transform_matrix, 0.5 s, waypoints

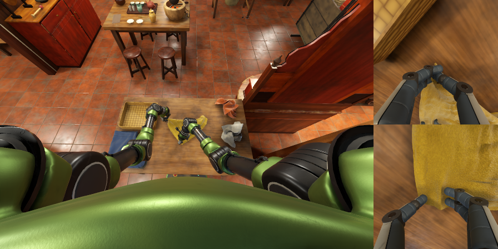R 397 24 819, 2 -1 -100, 74 -67 2, 33, tips 0 -25 145, 12 25 147, -12 25 146. L 579 175 847, 0 -1 -100, 64 -76 0, 0, tips 0 -1 143, 12 5 143, -12 -6 147. Base. Head 0 66. Camera 93 1 1811, 41 0 -91, 0 -100 0
right matrix: 0.673 0.739 0.016 0.397 0.739 -0.673 -0.010 0.024 0.003 0.018 -1.000 0.819; gripper: 0.033; thumb: 0.000 -0.025 0.145; index: 0.012 0.025 0.147; middle: -0.012 0.025 0.146
left matrix: 0.764 0.645 0.000 0.579 0.645 -0.764 -0.006 0.175 -0.004 0.005 -1.000 0.847; gripper: 0.000; thumb: 0.000 -0.001 0.143; index: 0.012 0.005 0.143; middle: -0.012 -0.006 0.147
base: 0.000 0.000 0.000
head: 0.000 1.149

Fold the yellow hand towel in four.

right matrix: 0.668 0.744 0.006 0.391 0.744 -0.668 -0.009 0.028 -0.003 0.011 -1.000 0.817; gripper: 0.019; thumb: 0.000 -0.018 0.145; index: 0.012 0.017 0.147; middle: -0.012 0.016 0.146
left matrix: 0.764 0.645 0.000 0.579 0.645 -0.764 -0.006 0.174 -0.004 0.004 -1.000 0.847; gripper: 0.001; thumb: 0.000 -0.029 0.122; index: 0.012 0.022 0.132; middle: -0.012 0.024 0.130
head: 0.002 1.149
